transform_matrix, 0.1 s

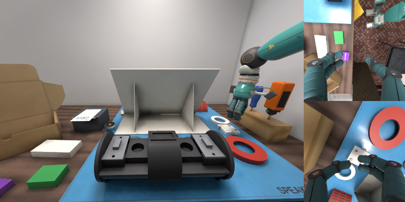R 525 -429 875, -1 1 -100, -41 91 2, 14, tips 0 -16 129, 12 15 130, -12 15 131. L 359 260 985, 0 0 -100, -99 15 0, 53, tips 0 36 146, 12 -35 146, -12 -34 147. Base. Head -9 19. Camera 200 -15 1084, 93 -15 -32, -16 -99 0
right matrix: -0.910 -0.414 -0.014 0.525 -0.414 0.910 0.011 -0.429 0.008 0.016 -1.000 0.875; gripper: 0.014; thumb: 0.000 -0.016 0.129; index: 0.012 0.015 0.130; middle: -0.012 0.015 0.131
left matrix: -0.155 -0.988 -0.004 0.359 -0.988 0.155 0.003 0.260 -0.002 0.005 -1.000 0.985; gripper: 0.053; thumb: 0.000 0.036 0.146; index: 0.012 -0.035 0.146; middle: -0.012 -0.034 0.147
base: 0.000 0.000 0.000
head: -0.164 0.329

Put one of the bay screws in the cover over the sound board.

right matrix: -0.964 -0.267 -0.006 0.546 -0.267 0.964 0.002 -0.430 0.005 0.004 -1.000 0.854; thumb: 0.000 -0.017 0.129; middle: -0.012 0.016 0.131
left matrix: -0.155 -0.988 -0.005 0.359 -0.988 0.155 0.002 0.260 -0.001 0.005 -1.000 0.985; thumb: 0.000 0.035 0.146; index: 0.012 -0.034 0.146
